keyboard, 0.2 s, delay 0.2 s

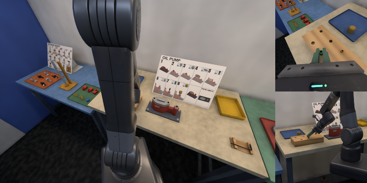R -117 546 507, -41 68 61, 83 0 55, 11. Camera 1477, 0 70 72, 100 0 0

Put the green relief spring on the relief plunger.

> d22 r28 s6 e4 x10
